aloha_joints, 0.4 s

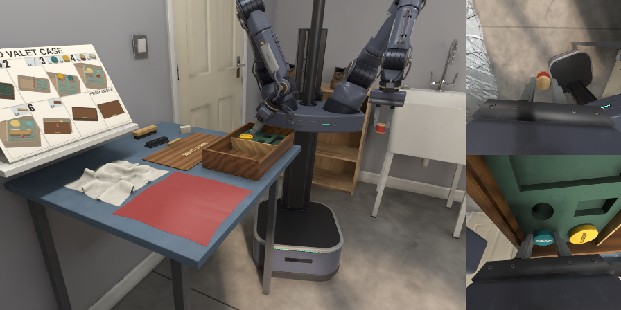R joints -3 38 9 131 -61 59 0, 287 -244 56, -18 -47 -87, 93 -36 0, 42. L joints -4 18 -2 121 -28 46 -2, 373 216 132, 0 0 -100, -43 -90 0, 30. Torso joints 538. Base. Camera 1495 -207 451, -92 -10 -39, -11 99 1
[-0.077, 0.315, -0.029, 2.106, -0.486, 0.794, -0.035, 0.28, -0.050, 0.669, 0.159, 2.280, -1.072, 1.034, 0.001, 0.38, 0.538, 0.000, 0.000, 0.000]

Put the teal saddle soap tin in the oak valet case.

[-0.077, 0.315, -0.029, 2.107, -0.486, 0.794, -0.035, 0.00, -0.053, 0.650, 0.166, 2.282, -1.056, 1.046, -0.012, 0.52, 0.538, 0.000, 0.000, 0.000]
